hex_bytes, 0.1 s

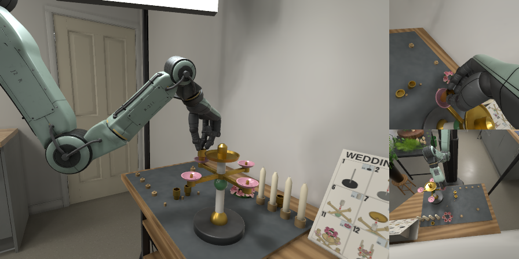R 29 169 665, 1 100 1, 67 -1 74, 10, tips 19 41 149, 30 70 149, 8 71 149, -14 48 80. Base. Camera 1277, 0 18 98, 100 -3 0

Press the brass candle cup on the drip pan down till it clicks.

801801832800800800E61800800800800800800800800800800800800800800800
